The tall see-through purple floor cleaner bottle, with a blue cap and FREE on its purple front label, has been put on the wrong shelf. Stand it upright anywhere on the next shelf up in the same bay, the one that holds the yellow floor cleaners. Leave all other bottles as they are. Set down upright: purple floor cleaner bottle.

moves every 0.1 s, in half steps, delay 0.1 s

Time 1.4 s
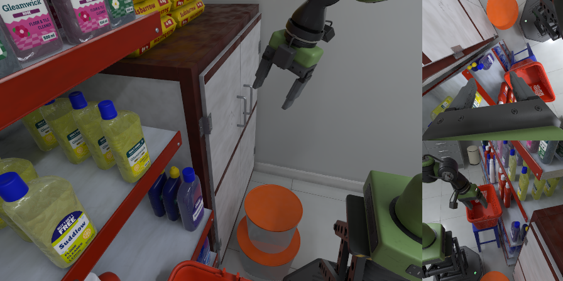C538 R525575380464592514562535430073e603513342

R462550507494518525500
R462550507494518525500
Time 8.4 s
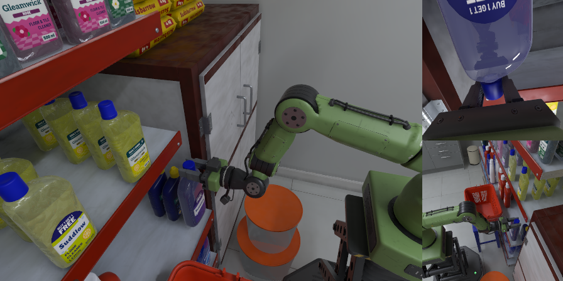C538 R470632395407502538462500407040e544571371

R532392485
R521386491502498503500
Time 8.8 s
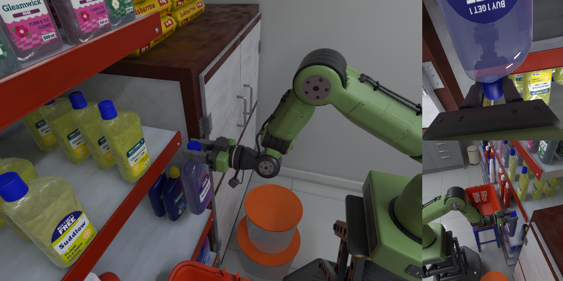C538 R474610393407501536464501407040e553550367

R502382499
R500382497500498503500
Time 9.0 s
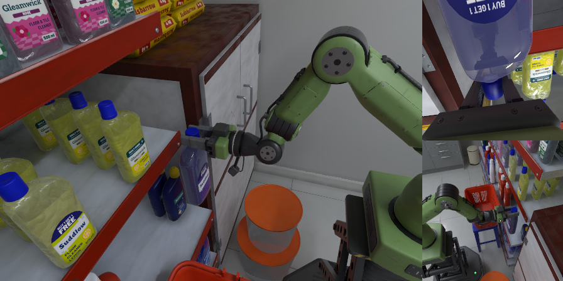C538 R474598393407501535465500406040e561541368

R502382496
R500384497
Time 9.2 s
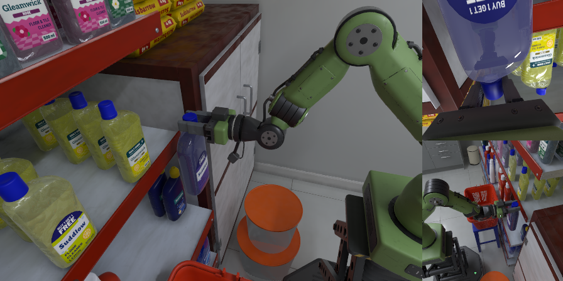C538 R474586393406501535465500406040e567533365

R502384499
R502384499
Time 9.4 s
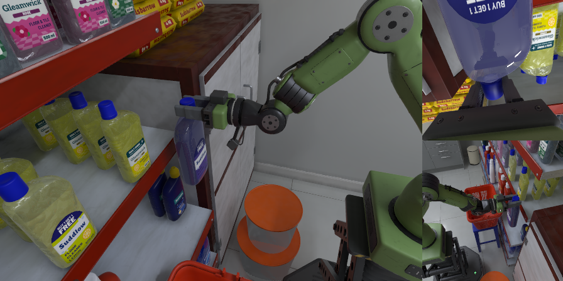C538 R474571393406501535465500406040e573527360

R503392498
R504404499
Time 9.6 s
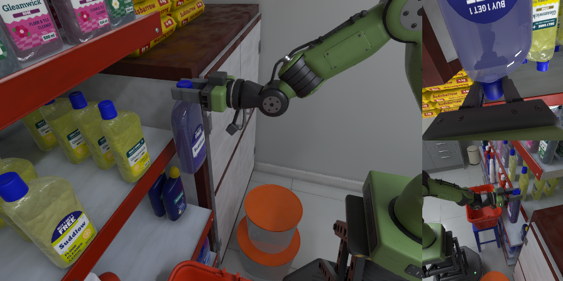C538 R474563393406501535465500406040e579523357

R503422498
R502442499
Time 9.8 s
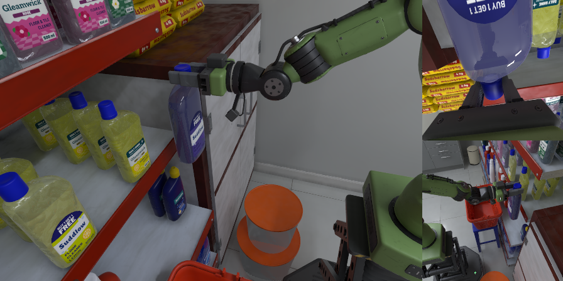C538 R474555393406501535465500406040e582521354

R502458499
R503474500
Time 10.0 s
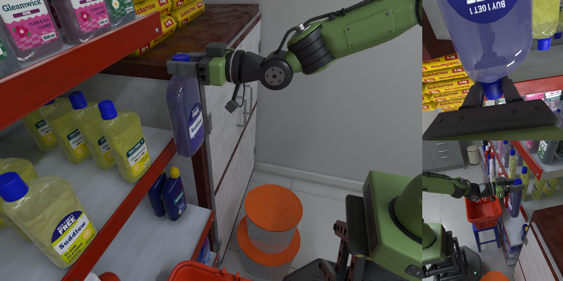C538 R474551393406501535465500406040e583520353

hold
hold
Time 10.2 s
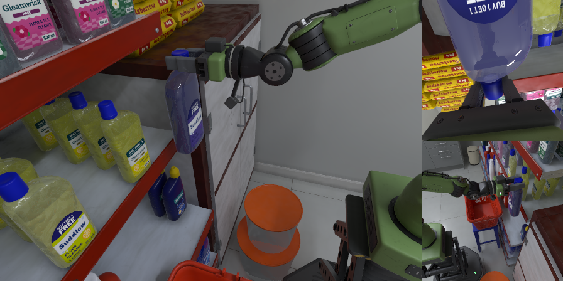C538 R474550393406500535465500406040e584520353

hold
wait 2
R506494498
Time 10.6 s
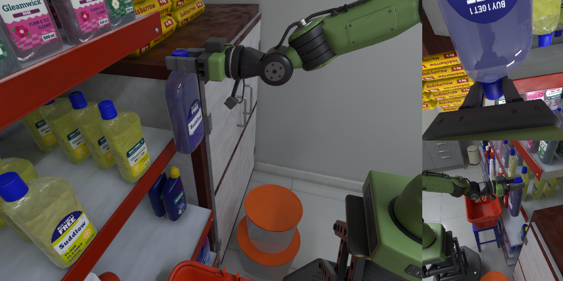C538 R474550393406500535465500406040e584520353

hold
hold
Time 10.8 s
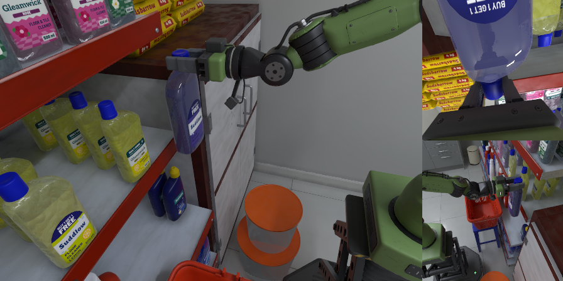C538 R474550393406500535465500406040e584520353

R503492498
hold
R502494499
R487494506
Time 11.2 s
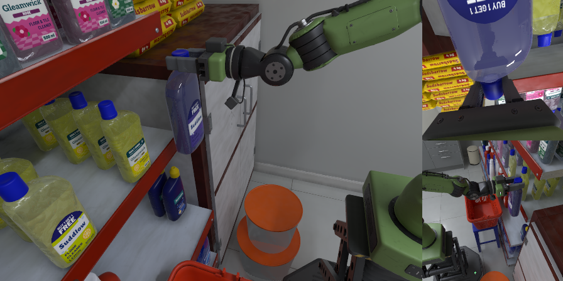C538 R473550393406501535465500406040e584520353

R469494512
R451492518
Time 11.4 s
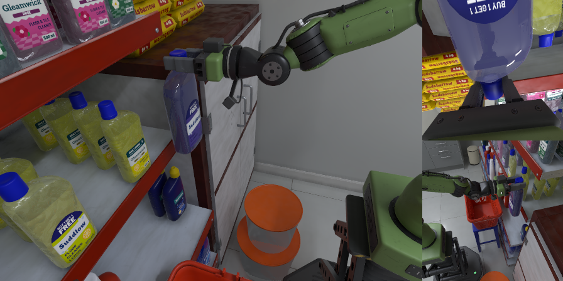C538 R470550394406501535465500406040e581521354

R439494523
R437494524e451536531
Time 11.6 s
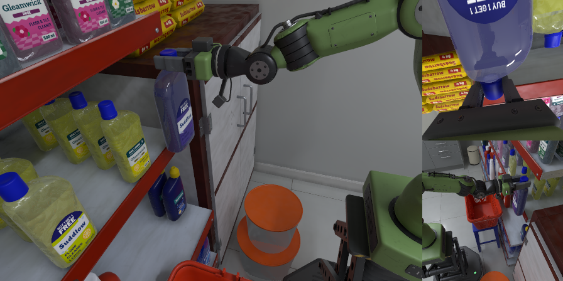C538 R463550396406501535465500406040e575525357

R439492523
R446490522
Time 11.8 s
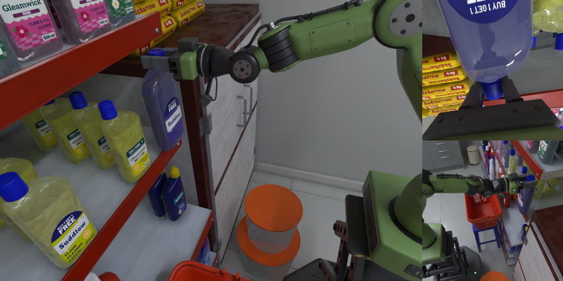C538 R456550399406501535465500406040e570529360

R454492519
R464500513
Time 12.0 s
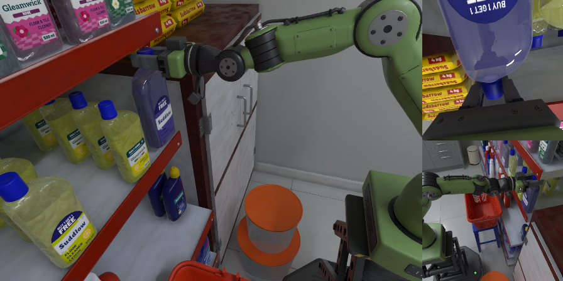C538 R449550402406500535465500406040e565533362

R478506507
R491512502
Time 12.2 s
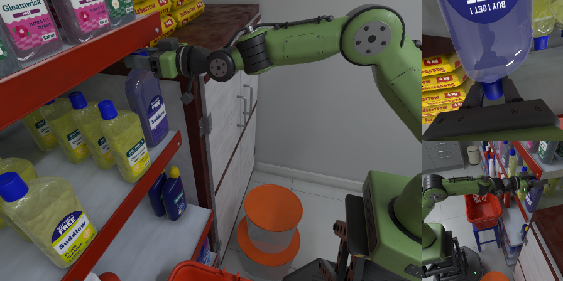C538 R447552402406500535465500406040e563536363

R500512500
R504506499
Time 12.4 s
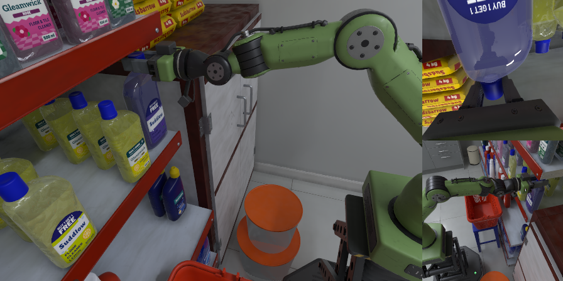C538 R446554403406500535465500406040e562537363

hold
hold
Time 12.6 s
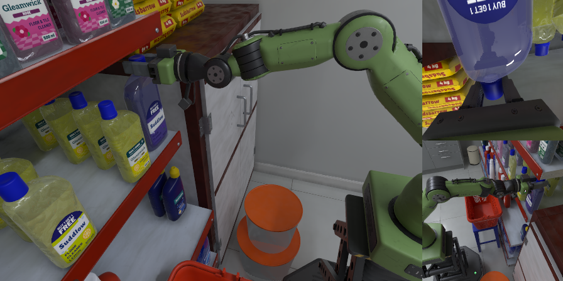C538 R446555403406500535465500406040e562537363

hold
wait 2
R504496499
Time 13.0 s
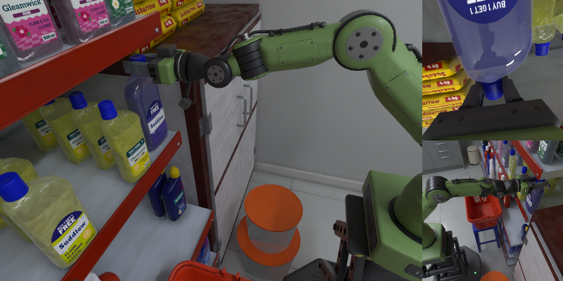C538 R446554403406500535465500406040e562537363

R504498499
R503502500
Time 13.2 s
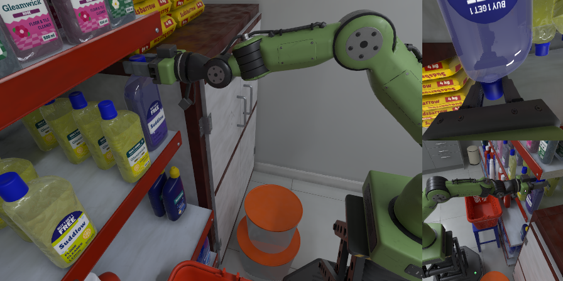C538 R446555403406500535465500406040e562537363

R502502499
R503502498
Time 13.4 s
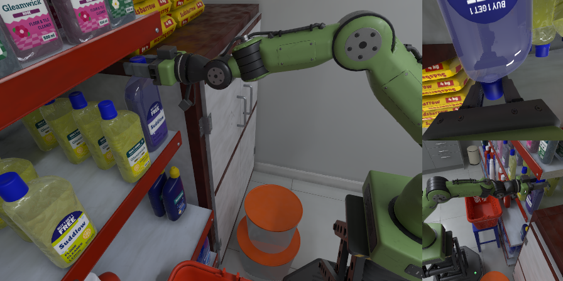C538 R446556403406500535465500406040e561537363

R503504498
R502494499
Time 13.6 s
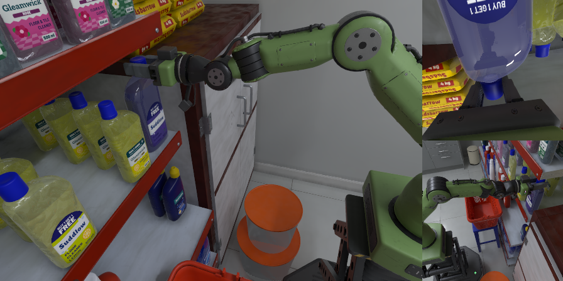C538 R446556403406499535465500406040e561537363

hold
hold
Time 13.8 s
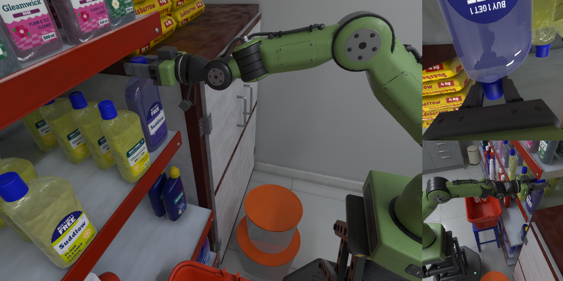C538 R446556403406500535465500406040e561538363

hold
hold
hold
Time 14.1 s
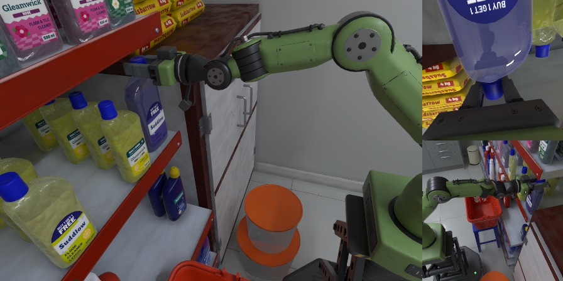C538 R446556403406500535465500406040e561538363

R503496498500500500534
hold
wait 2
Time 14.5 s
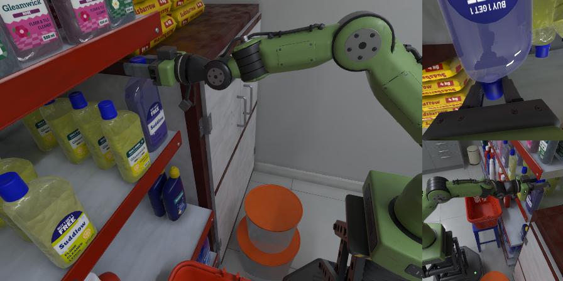C538 R446555403406500535465500406058e561537363

hold
hold
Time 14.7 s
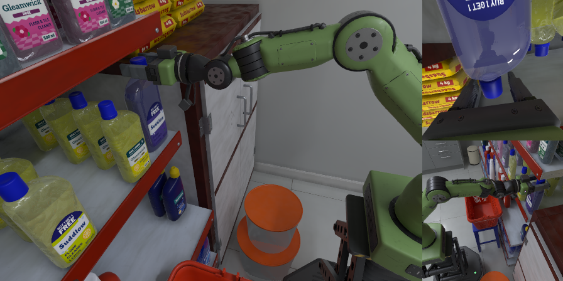C538 R446555403406500535465500406074e561537363

hold
hold
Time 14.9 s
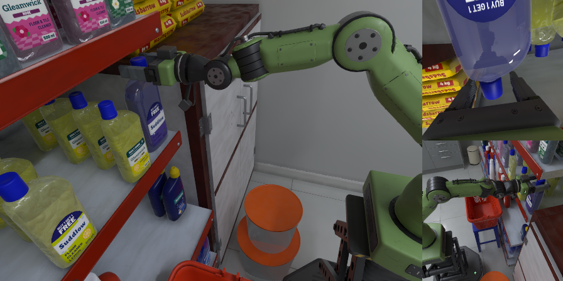C538 R446555403406500535465500406074e561538363

R513498494
R531498488
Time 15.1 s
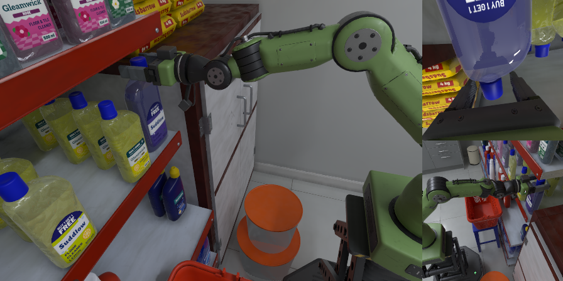C538 R447556402406500535465500406074e562537363

R554496481
R576496473
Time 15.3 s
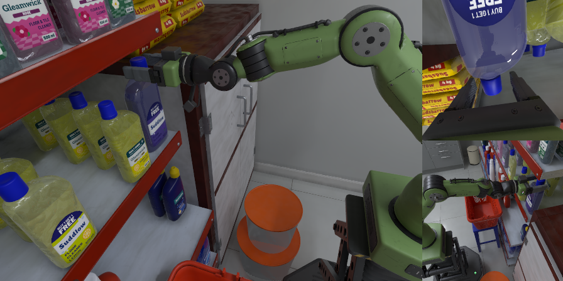C538 R452556400406500535465500406074e566533362

R586498467
R586498467
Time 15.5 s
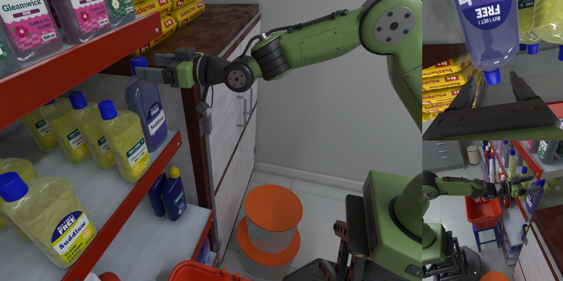C538 R462556397406500535465500406074e572527359

R579498471
R567498475
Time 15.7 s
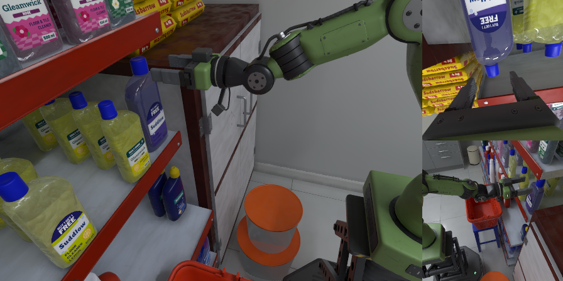C538 R470556394406500535465500406074e579523356

R552498479
R539498485
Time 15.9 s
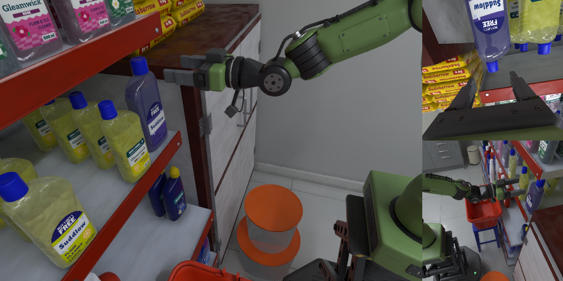C538 R477556391406500535465500406074e583520354

R524498491
R510498497
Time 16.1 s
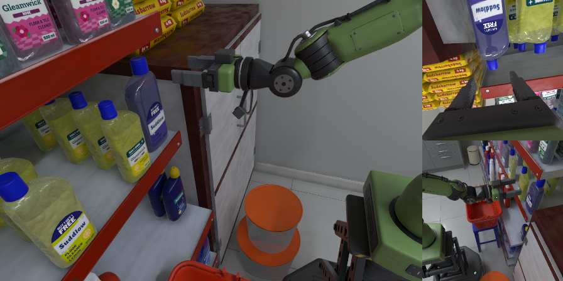C538 R479555391406500535465500406074e585519353

hold
hold
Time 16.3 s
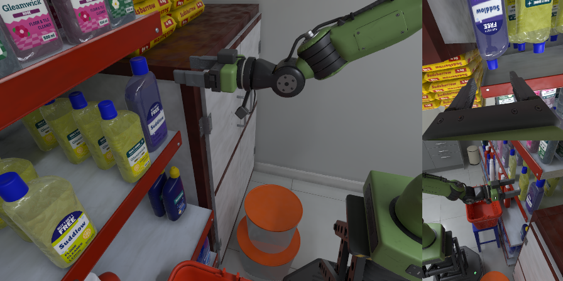C538 R479556391406500535465500406074e585519352

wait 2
R499498498
hold
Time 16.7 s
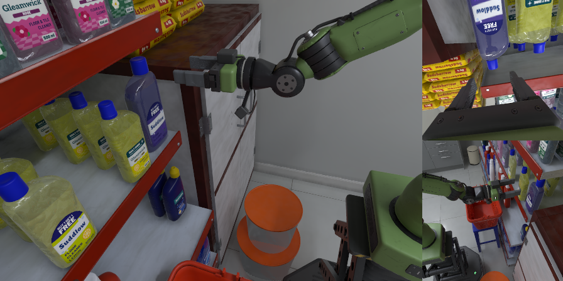C538 R479556391406500535465500406074e585519352

hold
R500498500
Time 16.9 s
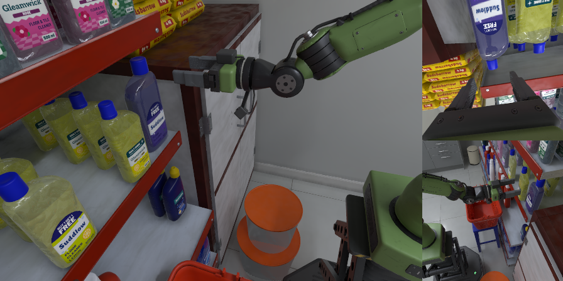C538 R479556390406500535465500406074e585519352

hold
hold
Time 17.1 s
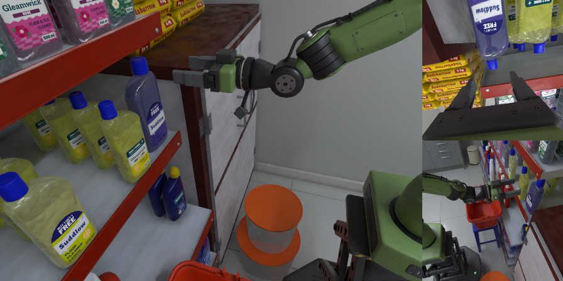C538 R479556391406500535465500406074e585519353

hold
hold
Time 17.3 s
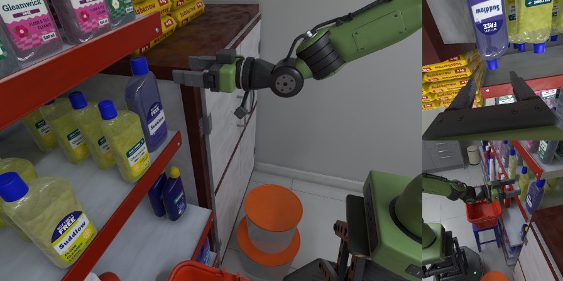C538 R479556391406500535465500406074e585519353

hold
hold
